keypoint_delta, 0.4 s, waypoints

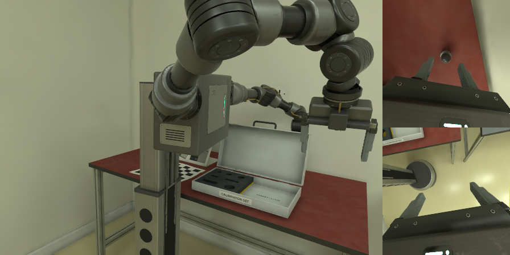R 329 150 569, 16 94 30, 88 0 -48, 110. L 645 462 1515, 0 100 0, 95 0 32, 60. Base. Camera 553, 1 19 98, 100 -3 0

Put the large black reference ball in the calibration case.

R500501498500499500500500500 L498556501499499501500499500 B500500500
